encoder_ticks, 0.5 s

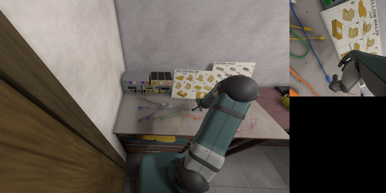R joints 30 37 113 -14 -38, 558 -296 52, 0 -43 -90, 100 0 0, 17, tips 17 24 107, 17 70 108, 6 43 74. Torso joints 626. Base. Camera 19 176 757, 68 3 -74, 4 -100 0
2387,2472,3335,1885,1612,17,17,24,107,17,70,108,6,43,74,626,0,0,2048

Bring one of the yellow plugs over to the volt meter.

2231,2471,3501,1569,1420,17,17,24,107,17,70,108,6,43,74,625,0,0,2048
